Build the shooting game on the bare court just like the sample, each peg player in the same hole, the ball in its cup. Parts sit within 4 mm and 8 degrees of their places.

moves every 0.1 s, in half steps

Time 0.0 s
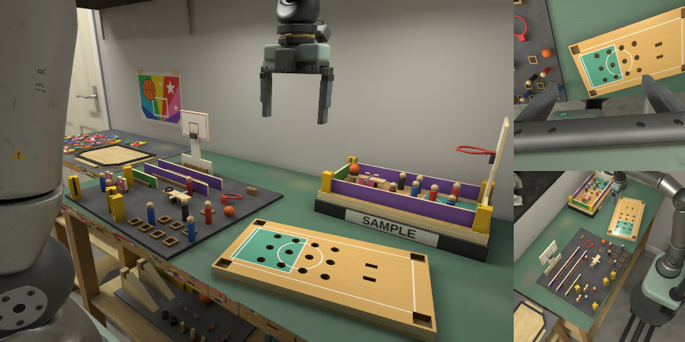C519 R517528400500600500580500441110e448470341

R500500500500500500460
R491496507502494498460
R474490519505486495460
R456482536511478495472
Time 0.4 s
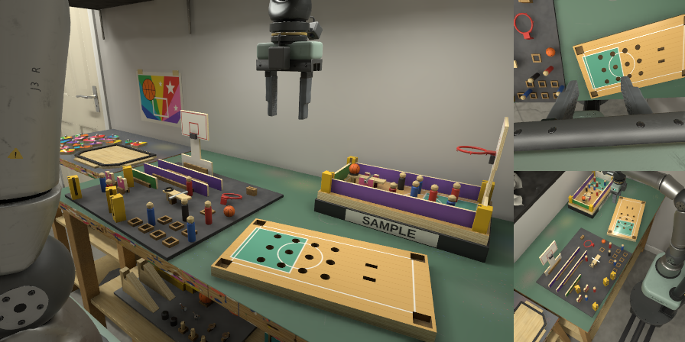C519 R513527403502600503584500446043e447470340

R441476548515470492500
R445478545513472492500
R462484531509480495500
R480494517506488499500
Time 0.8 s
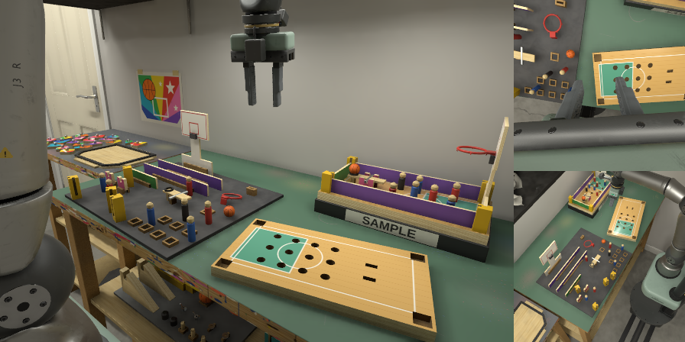C519 R503523411505599512593500463042e440468336

R493498505
hold
hold
R498498500
R486494502500504500500
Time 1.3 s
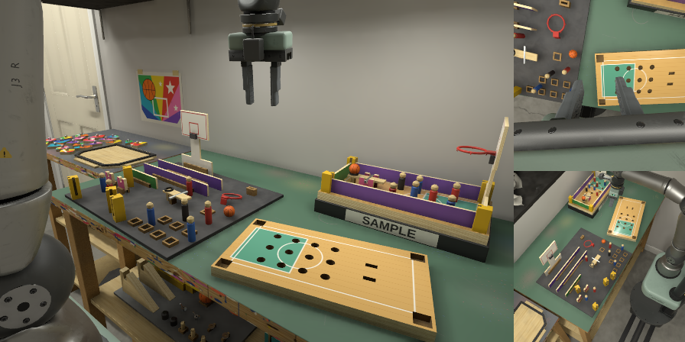C519 R503522411505599513593500463042e440468336

R468494502498506500500
R438510504496510500500
R412530509496516502500
R399544511496520502500
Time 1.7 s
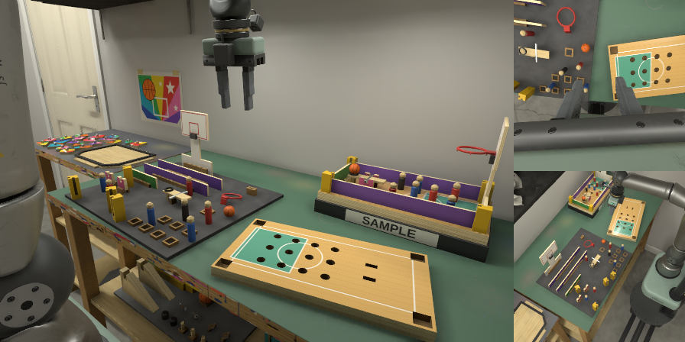C519 R487526413505599510589500454042e435468333

R396550509496520502500
R396554509496518502500
R396554509496518502500
R396554509495518505500
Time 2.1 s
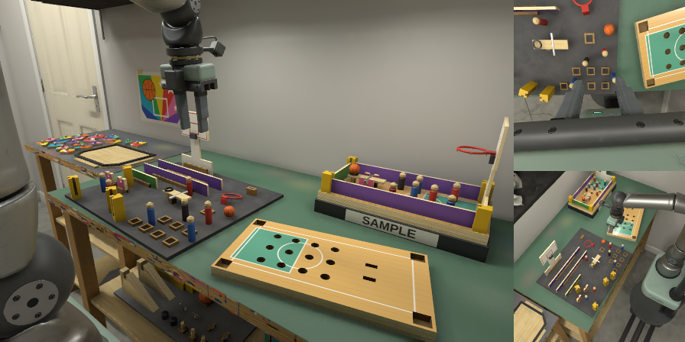C519 R464538415505600506581500442042e429467328

R396554509497518504500
R398554509497520504500
R396554509497520504500
R398554509497518504500
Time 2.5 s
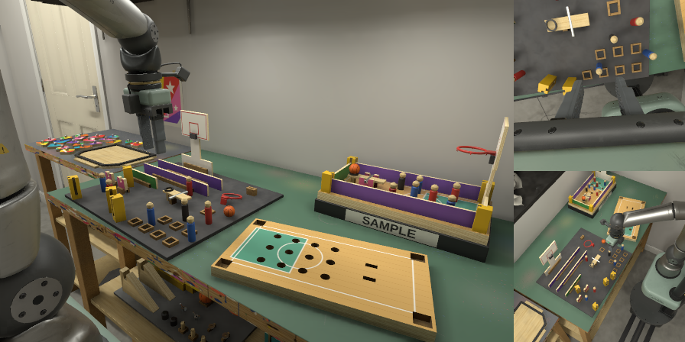C519 R442550417503600503572500431042e427467328

R400556508497518504500
R408560507497518504500
R418564508498514502500
R438566506498510502500
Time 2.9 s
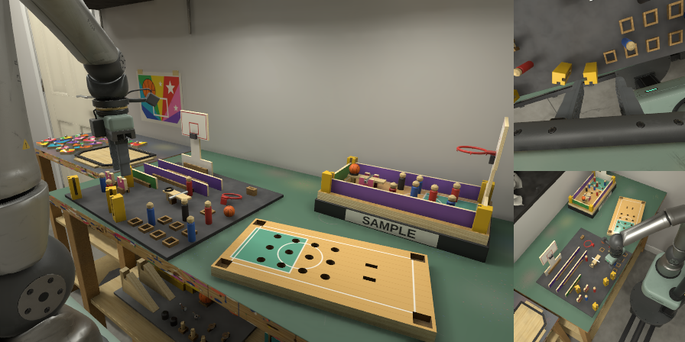C519 R422564418501600500563499423042e429468335

R456564503498508502500
R478550503500506502500
R492532501
R500514500
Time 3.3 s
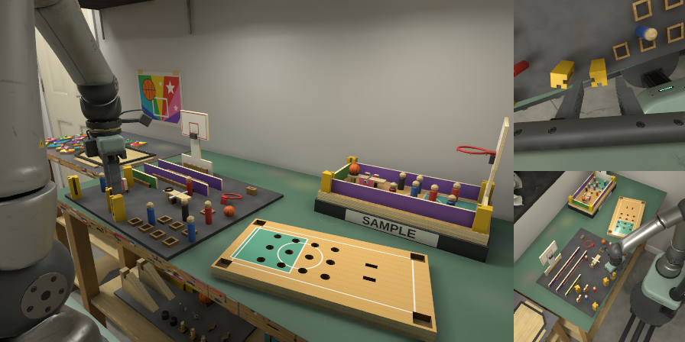C519 R418573419500600500561500420042e432469342

R500504500
hold
hold
R500512502500494500500
R500526502500490500500
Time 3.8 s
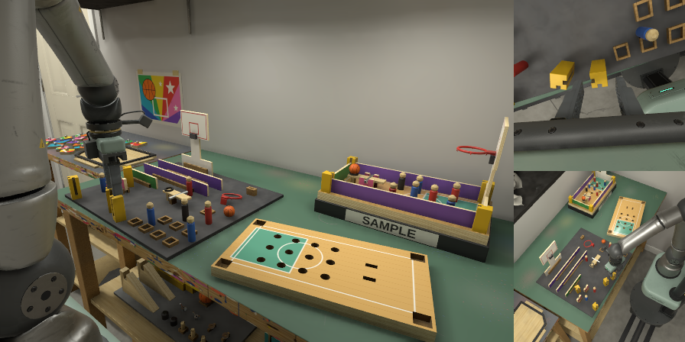C519 R418574419500600500562500422042e433469343

R500538502
R500540500500498500500
R500534500
R500522500
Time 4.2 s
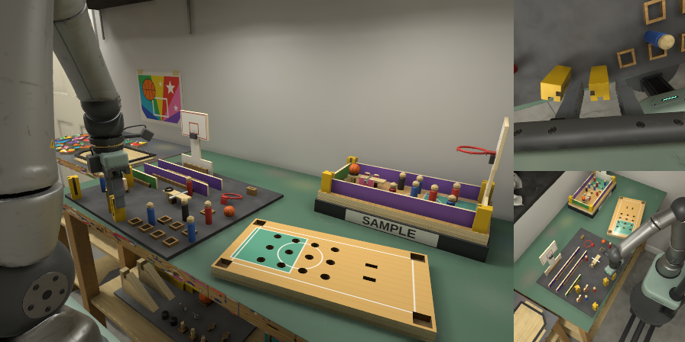C519 R418582419500600500564500423042e435470348

R500512500
hold
hold
hold
R500500500500498500460
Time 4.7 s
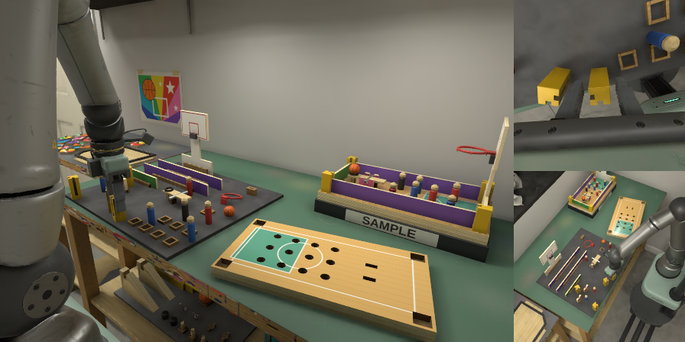C519 R418584419500600500564500423042e435470349

R500500500500498500460
R500500500500500500460
hold
R500488500
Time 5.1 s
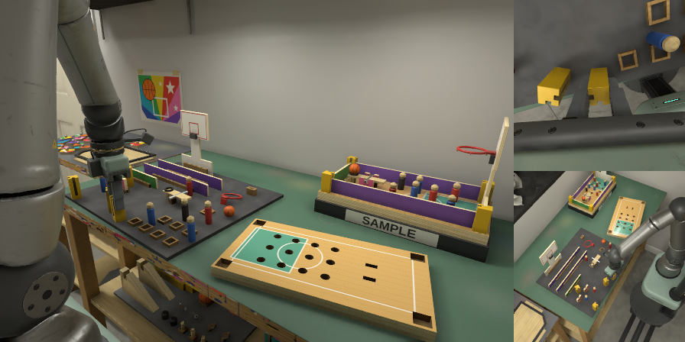C519 R418584419500600500565500424023e435470349

R500470500
R510446499500494500500
R528422497500482500500
R556418493500464500500
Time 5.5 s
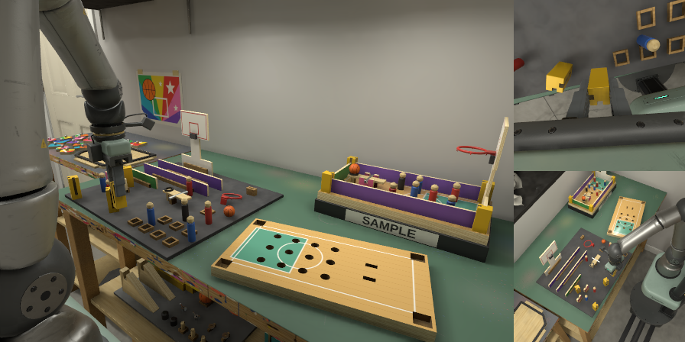C519 R421573419500600500569500428023e432468341

R584436492500442500500
R606460491498428500500
R616476490498420500500
R620488489500416498500
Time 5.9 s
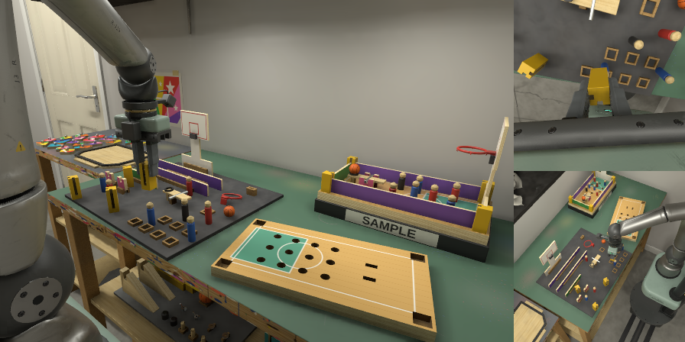C519 R442562417499600500596501471023e431468335

R622492489500414498500
R622492489500412498500
R624492489500412500500
R621494487502414500500
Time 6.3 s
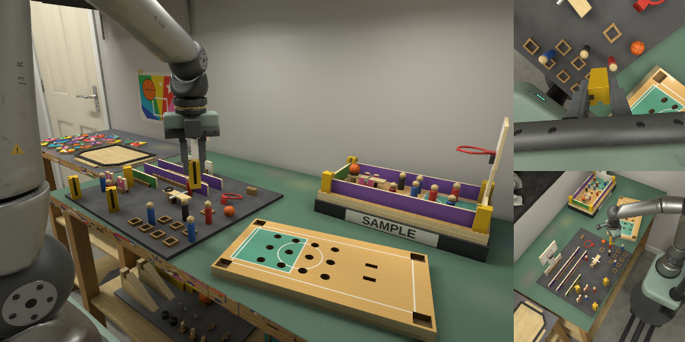C519 R469560414499600500594501535023e436468337

R619498487500416498500
R611506488500420498500
R602520491500428498500
R582538492502442500500
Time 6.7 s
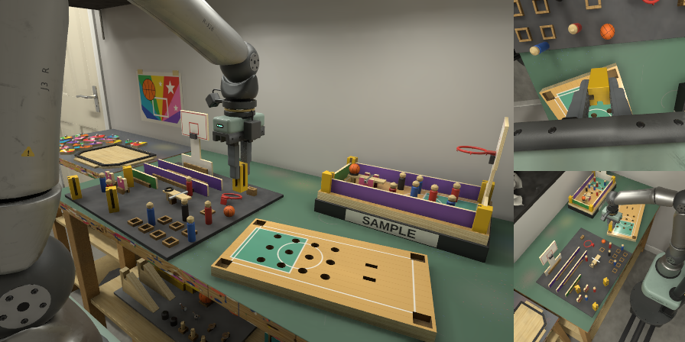C519 R494562412500600500558500581023e446470343

R556556495500458500500
R532558498500476498500
R512544501
R502526498502498500500
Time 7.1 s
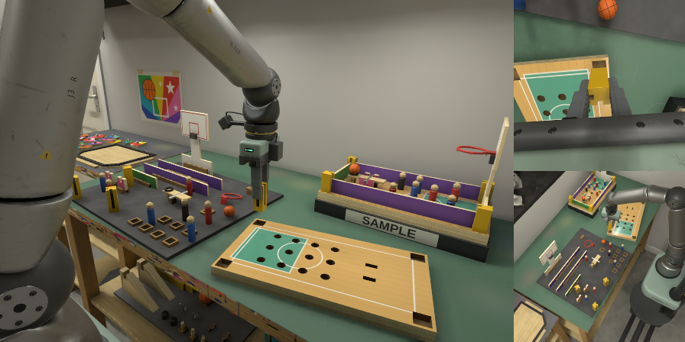C519 R502572411500600500540501592023e454472347

hold
R500502500500500500500
hold
hold
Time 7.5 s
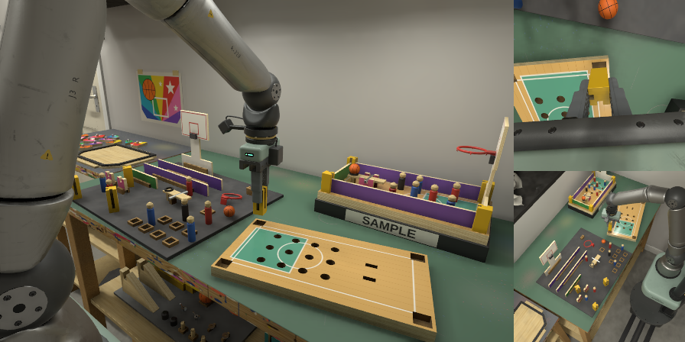C519 R502575411500600500540500592023e454473347

R498516500
R498532502
R500530502
R500518500
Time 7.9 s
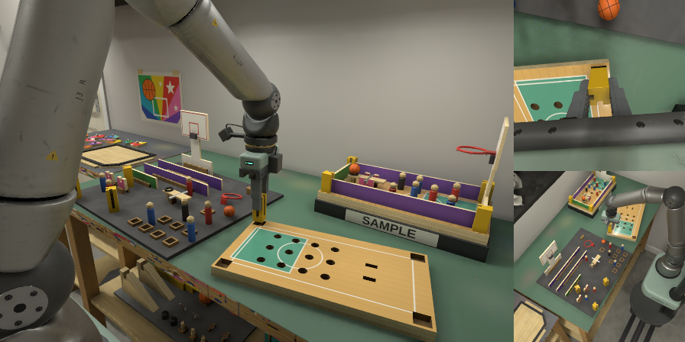C519 R502579411500600500540500592023e456473349

R500512500
R500512500
R500516500
R500520500
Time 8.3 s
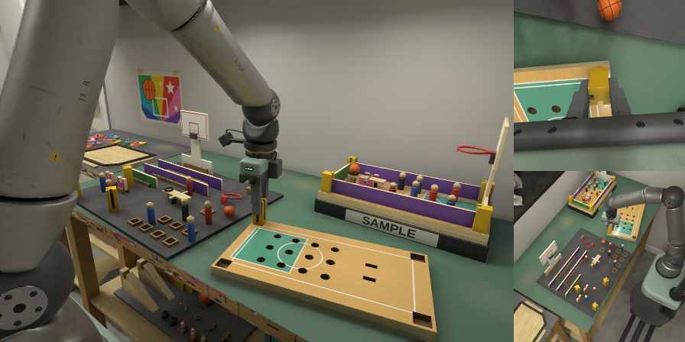C519 R502582411500600500540500592023e457474350

R500514500
hold
hold
R500502500500500500519
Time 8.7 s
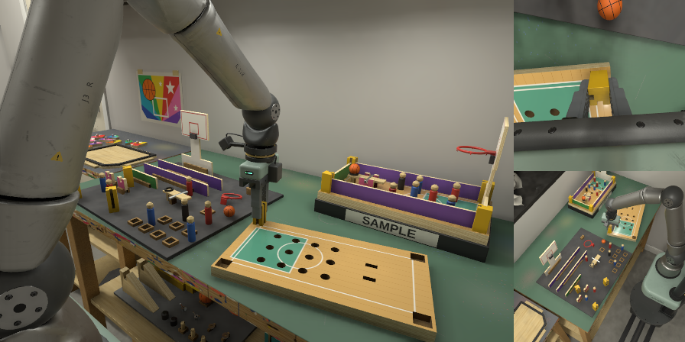C519 R502584411500600500540500592023e458474351

hold
hold
hold
R500490500
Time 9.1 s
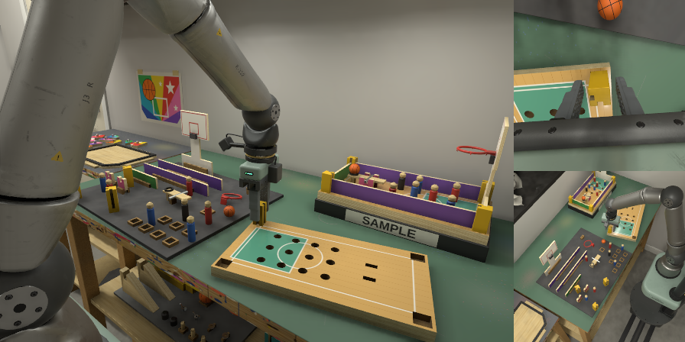C519 R502584411500600500540500592042e458474351

R500470500
R486448502500508500500
R465432508500524500500
R435436514500544500500
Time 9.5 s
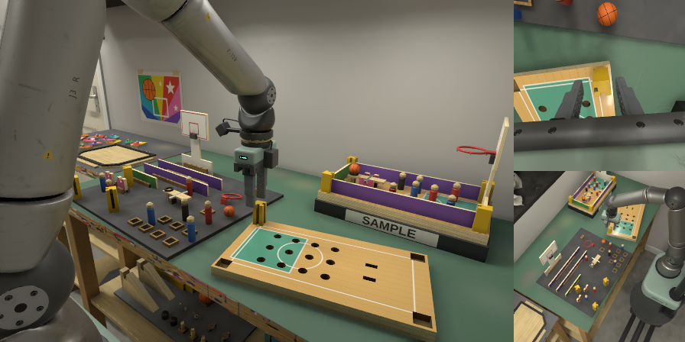C519 R500576411500600500544500590042e452472347

R410458519500564500500
R392478523500578500500
R384490524500584500500
R382496525500584500500
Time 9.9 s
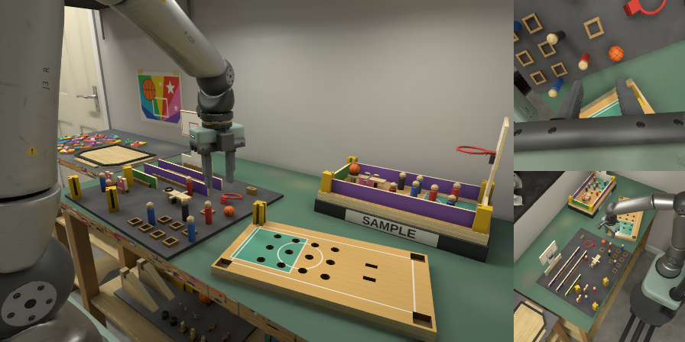C519 R476568416501600500586499550042e441469342

R382500525500584502500
R382500525500586502500
R382500525500586502500
R382500527500586502500
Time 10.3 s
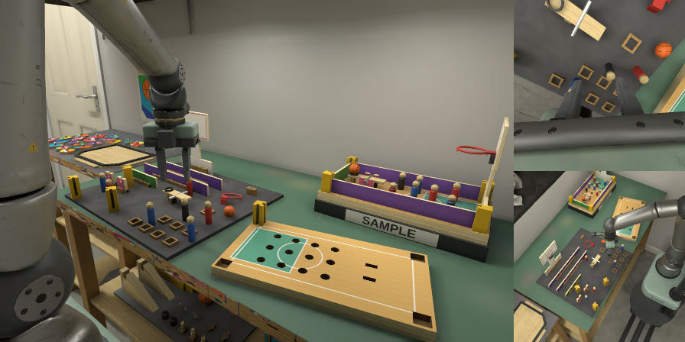C519 R450568422501600500599499489042e436469342

R382498527500586502500
R384500524500584502500
R386504524500582502500
R396508523500576500500
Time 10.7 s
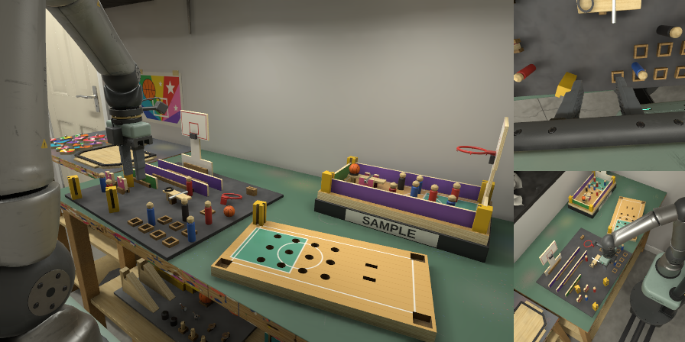C519 R424568427500600500573500432042e433469346

R410516519500566500500
R433522514500548502500
R467526508500526502500
R490522501
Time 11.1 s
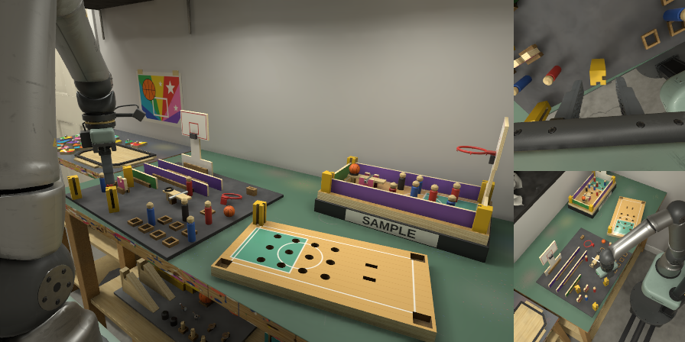C519 R410571430500600500546500411042e432471354

hold
hold
hold
R502512502500504500500
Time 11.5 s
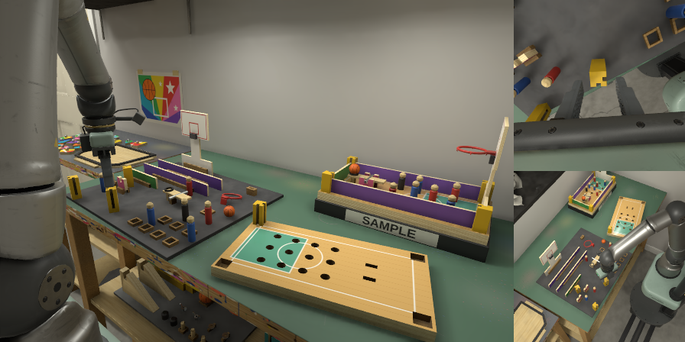C519 R410573430500600500544500410042e432471354

R502526504500508500500
R500538504
R500540500e509508523
R500534500
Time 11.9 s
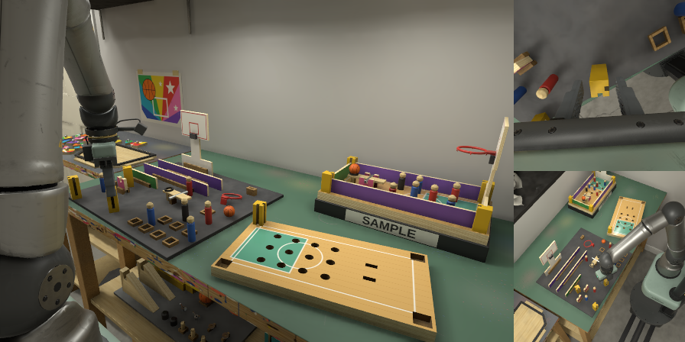C519 R410580431500600500541500409042e433473359

R500524500
R498512500
hold
hold
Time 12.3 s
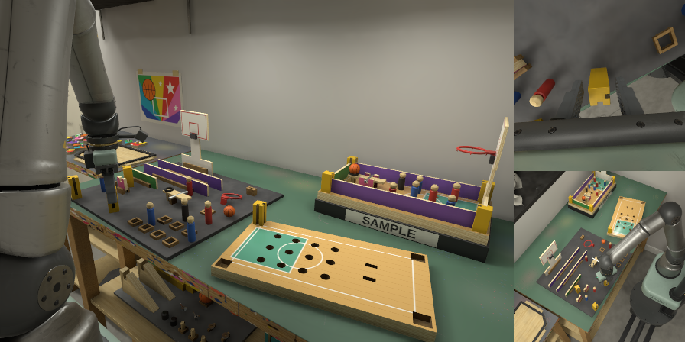C519 R410584431500600500541500409042e433474361

hold
R500500500500500500460
R500500500500500500460
R500500500500500500472
hold
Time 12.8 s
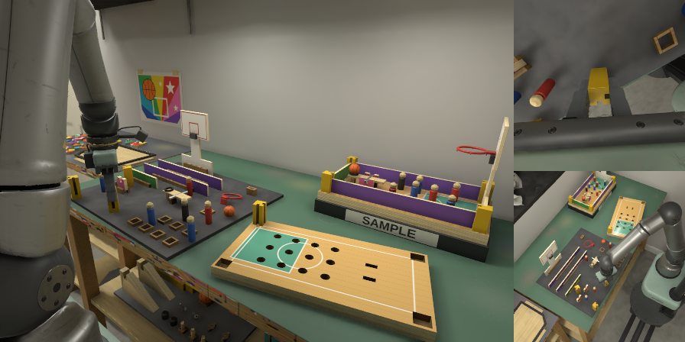C519 R410584431500600500541500409023e433474361

R500488500
R500470500
R507446493500494500500
R520424485500482500500
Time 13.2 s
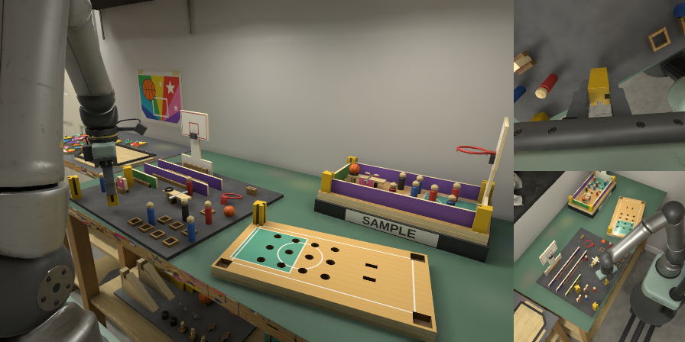C519 R410578430500600500543500410023e433472356

R542420469500464500500
R565436452500444500500
R581458438500430500500
R590476430500422500500
